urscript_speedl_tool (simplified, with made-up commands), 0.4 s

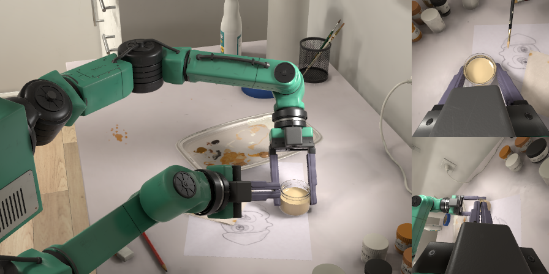R 104 655 875, 70 42 58, 1 81 -59, 3. L 163 767 998, 3 70 -71, -100 0 -4, 58. Camera 791, -1 53 85, 100 1 0

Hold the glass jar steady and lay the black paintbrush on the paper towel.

right: speedl(in_tool([-0.054, 0.024, -0.032, -0.25, -0.12, 0.63]), a=5)
right: rq_move(241)
left: speedl(in_tool([0.000, 0.000, 0.000, 0.00, 0.00, 0.00]), a=5)
left: rq_move(87)
